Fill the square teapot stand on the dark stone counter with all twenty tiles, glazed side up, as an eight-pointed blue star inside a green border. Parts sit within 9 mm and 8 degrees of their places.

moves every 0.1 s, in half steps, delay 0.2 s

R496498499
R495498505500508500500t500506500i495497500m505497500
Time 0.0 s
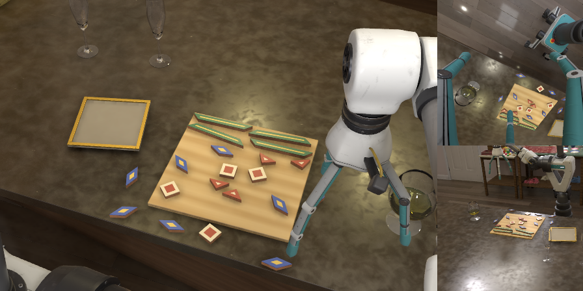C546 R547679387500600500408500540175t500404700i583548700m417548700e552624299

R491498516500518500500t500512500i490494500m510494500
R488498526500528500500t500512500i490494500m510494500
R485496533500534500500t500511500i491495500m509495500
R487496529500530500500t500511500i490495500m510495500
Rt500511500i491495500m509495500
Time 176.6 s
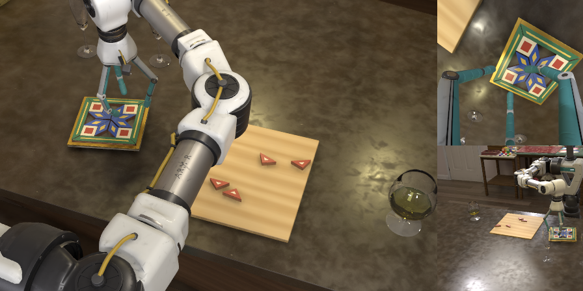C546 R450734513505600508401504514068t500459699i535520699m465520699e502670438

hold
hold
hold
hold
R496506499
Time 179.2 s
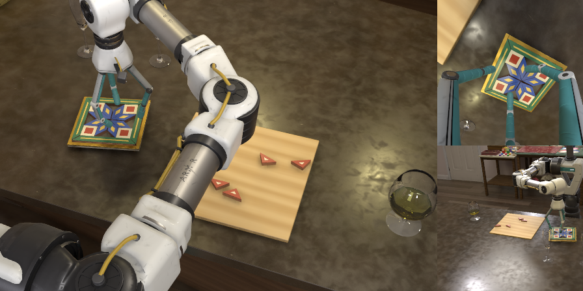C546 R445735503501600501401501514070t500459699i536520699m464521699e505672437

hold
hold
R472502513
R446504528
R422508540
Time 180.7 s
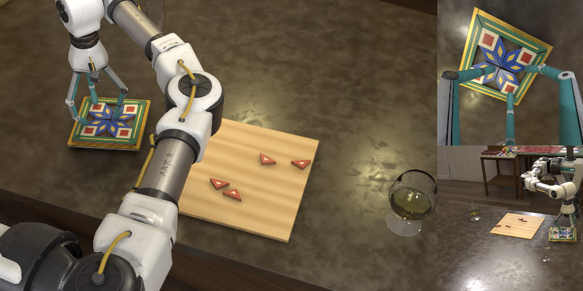C546 R431739509500600500402500519070t500459699i536520699m464521699e490674443

R498486498i500501500
hold
hold
hold
hold
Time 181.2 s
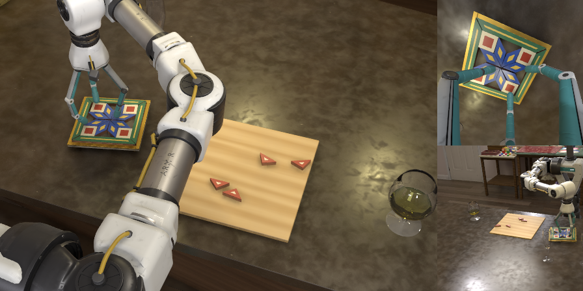C546 R431738509500600500402500522070t500459699i536521699m464521699e491674443

R498492498t500503500i498498500m502498500
R498488498t500508500i493496500m507496500
R498484498t500512500i490494500m510494500
R498484498t500512500i490494500m510494500
R498484498t500501500i499499500m502499500
R498486498t500508498i489493497m511494497
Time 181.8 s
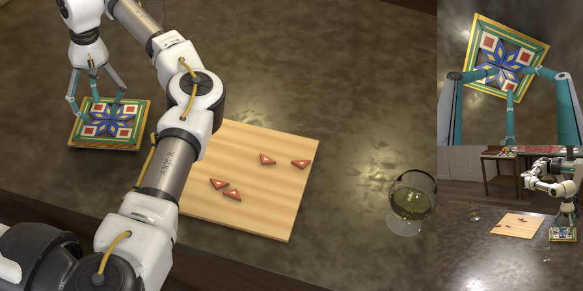C546 R431736509500600500402500522051t500469699i528516699m472516699e490673443

R498488498t500502500i498499500m502499500
R498490498t500504501i497498501m503498501
Rt500506499i493496499m507496499
Rt500516495i479488493m521488493
Rt500499500i501501500m499501500
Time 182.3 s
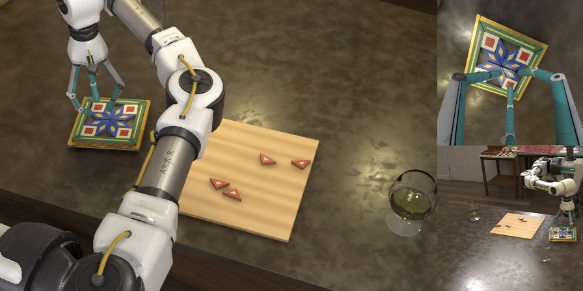C546 R431734509500600500402500522037t500475700i522512699m479512699e490671442

Ri509505503m491505503
hold
Rt500497501
R496502501500498500500t500504500i496498500m504498500
R492506503500492500500i496498500
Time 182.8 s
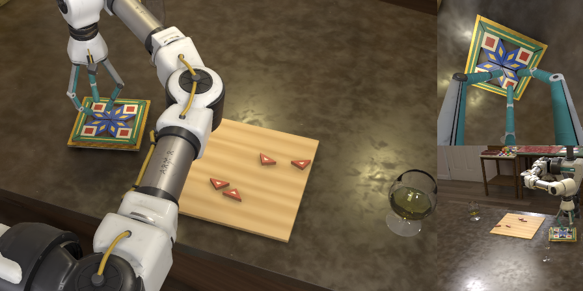C546 R431734509500600500402500522035t500476699i521512699m479512699e490671442

R492512503500488500500t500505500i496498500
R494516501500486500500t500504500i496498500m504498500
R496514499500488500500t500504500i496498500m504498500
Rt500504500i496498500m504498500
Rt500504500i496498500m504498500
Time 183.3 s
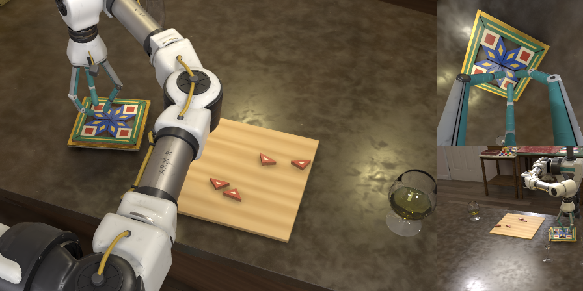C546 R430736510500600500401500516022t500483699i515509699m485509699e489672443

Rt500504500i496498500m504498500
Rt500504500i496497500m504497500
Rt500504500i497498500m503498500
Rt500506498i493495497m507495497
R498500500t500501500i499499500m501499500
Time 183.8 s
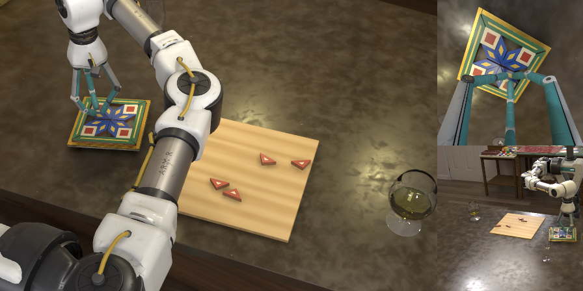C546 R430737510500600500401500514008t500489699i509505699m491505699e489673443

R498506500t500504499i494497498m506497498
R498514500t500499501i501501501m498501501
R498516498t500503499i496498499m504498499
R500512498502502498500t500499501i502501501m498501501
R504506497502508498500
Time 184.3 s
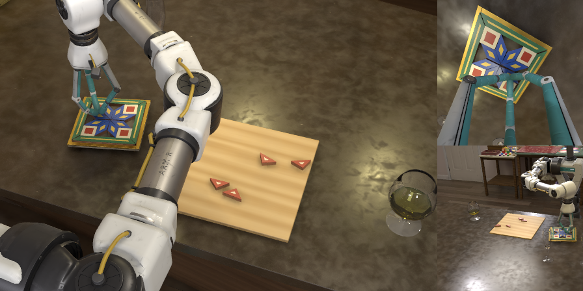C546 R430738510500600500401500514001t500493699i506503699m494503699e489673443

R506502497500516498500
R506500497500514500500
Rt500499500
R500494498i501501501
R498486498t500498501m499501501
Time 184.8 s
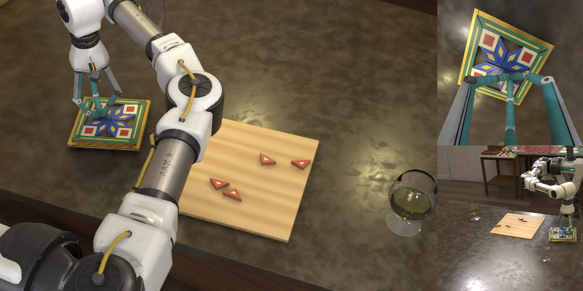C546 R431739510500600500402500520002t500493699i507503699m493504699e490674443

hold
Rt500500501
Rt500501500
R498496498t500501499
hold
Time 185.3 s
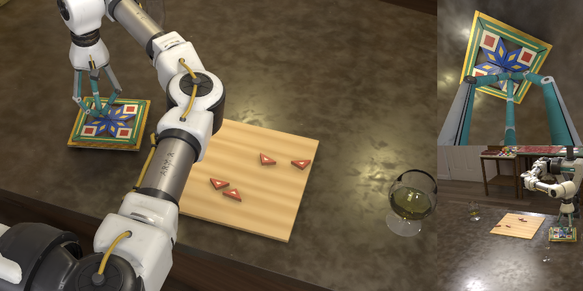C546 R431738510500600500402500521005t500491700i508504700m492505700e490673443

hold
R498494498t500495500i504502499m496502499
R498490498t500489500i509505499m492505499
R498486498t500485500i513507500m487507500
R498484498
R498484498i505503500
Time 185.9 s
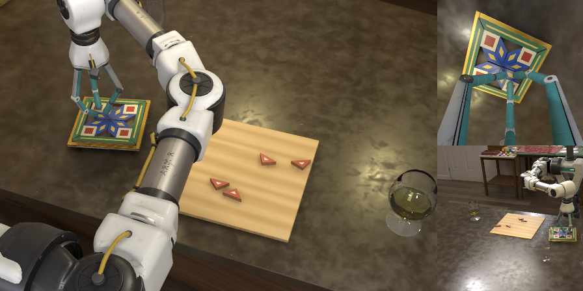C546 R432737509500600500402500521024t500481699i516509699m484509699e490673443

R498486498
R498488498
R498490498
hold
hold
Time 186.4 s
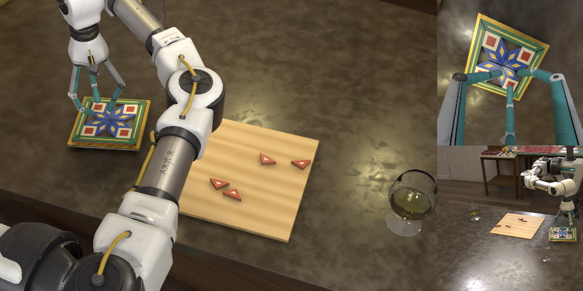C546 R432735509500600500402500521035t500476699i521512699m479512700e490672442

hold
hold
R507498491i499500500m502499499
R519498482t500506498i492496498m509495497
R541498467500496500500t500502500i498499500m502499500
R559498453498494500500t500504499i496497499m504498499
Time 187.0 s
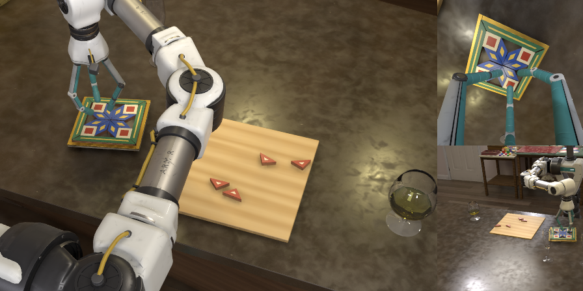C546 R432734509500600500402500521034t500476699i520512699m480511699e490671442

R580498437498490500500t500510497i488493496m512493496
R595498427498490500500t500500501i499499500m501500500
R606498419500490500500i505503502m495503502
R609496416500490500500
R609496416500490500500
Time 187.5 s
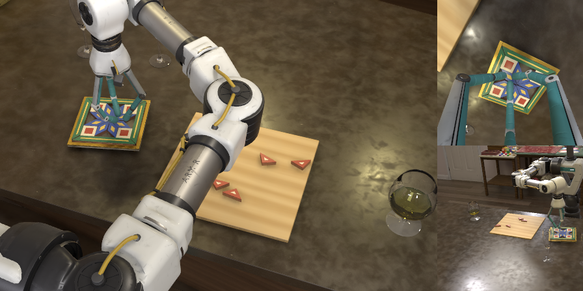C546 R447734498500600500401500516016t500483698i512507697m489507697e507672436

R609498416498490498500
R607498416498490498500
R607498414498490498500
R607498414498490500500
R609498414498490500500
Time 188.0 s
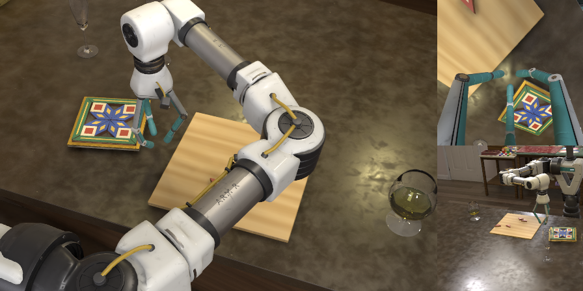C546 R470734481500600501400500509028t500479700i518510699m483510699e530674420

R609498416498488500500
R607498416498488498500
R604500419500490498500
R598502424500490498500
R584504435500490498500e542504401
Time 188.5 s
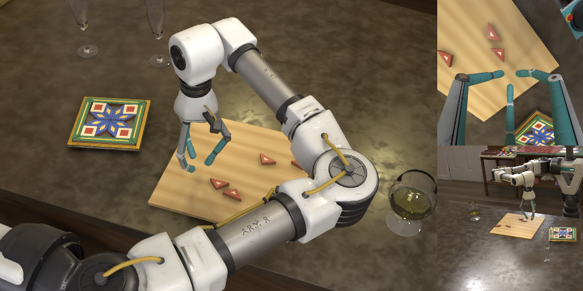C546 R492734464500600500400500501028t500479700i518510699m483510699e547676398

R568508446498490498500e531504420
R546510462498492500500e519504444
R528512477
R514510487
hold
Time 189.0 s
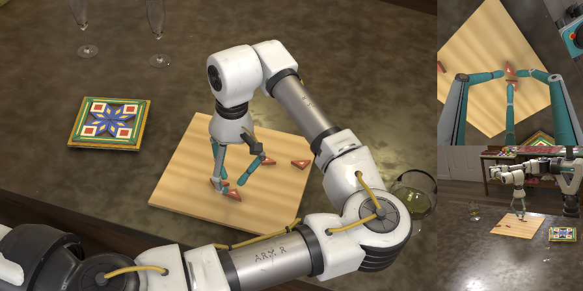C546 R508736452500600500400500494028t500479700i518510699m483510699e555677379

R500500498500500498500
hold
hold
hold
R498506500t500503499i497498499m502499499
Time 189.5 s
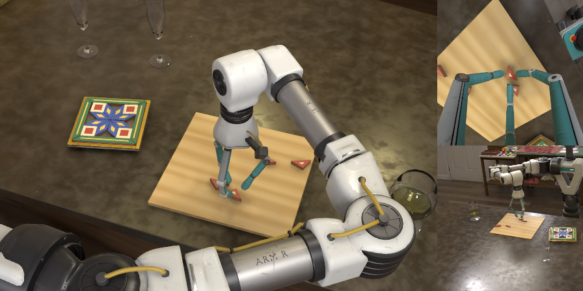C546 R509737451500600500400500494028t500479700i518510699m483510699e556677377

R498516500t500507498i492495498m508496498
R498522500t500502500i498499500m502499500
R498522500t500498501i502501501m498501501
R496514501
R496510499
Ri501501500
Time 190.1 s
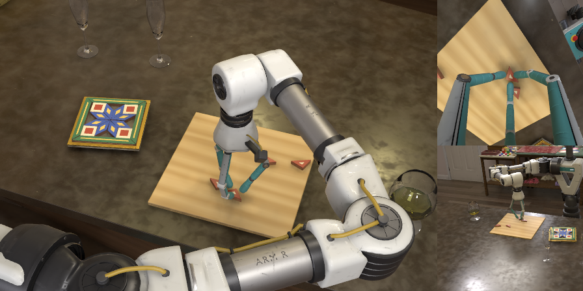C546 R510740451500600500400500494021t500482699i515508699m486509699e556679377

hold
hold
Rm498501501
R498498500
hold
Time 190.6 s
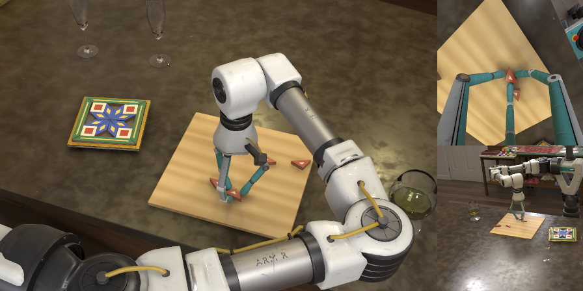C546 R509742451500600500400500494025t500481700i517510699m485509699e556679377

Rt500505500i496498500m503498501
hold
Rt500505500i496498500m504498500
Rt500505500i496498500m505497500
Rt500501500i501500500m505497500
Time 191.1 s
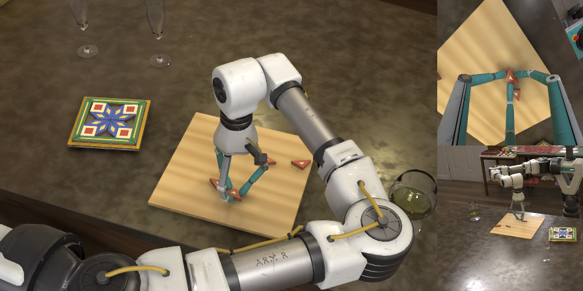C546 R509742451500600500400500494019t500485700i514508699m486508700e556679377

Rt500503499i496497499m504498499
Rt500504498i495497498m504498497
hold
Rm504498498
Rt500503499
R498496498
